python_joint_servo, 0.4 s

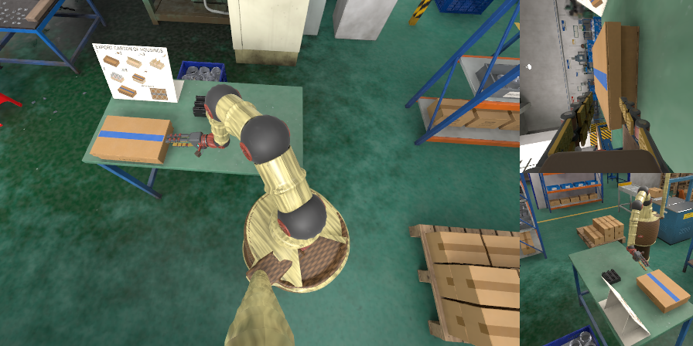R joints 4 52 47 66 126 69 -78, 756 158 96, 68 71 -21, -14 -15 -98, 48. Torso joints 404. Base. Camera 28 155 1021, 30 -24 -92, -62 -78 0
arm.servo_j([0.072, 0.901, 0.828, 1.158, 2.203, 1.210, -1.367])
arm.gripper.move(0.048)
torso.move(0.404)
base.move(0.000, 0.000, 0.000)

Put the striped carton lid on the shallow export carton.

arm.servo_j([0.089, 0.711, 0.819, 1.316, 2.113, 1.028, -1.298])
